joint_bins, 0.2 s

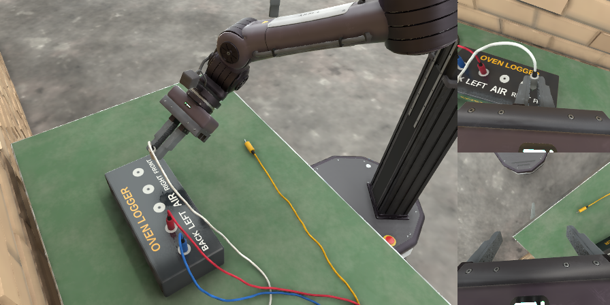R joints 145 -10 -133 96 -29 49 -158, 437 71 287, 0 0 -100, 0 100 0, 110. L joints 90 51 -116 84 -40 -52 -19, 667 428 148, 65 54 -53, 69 -71 13, 11. Torso joints 811. Camera 507 919 683, 3 -68 -74, -100 -4 0

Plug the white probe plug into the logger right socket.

128 128 128 128 128 128 128 255 123 116 113 112 145 117 114 1 128
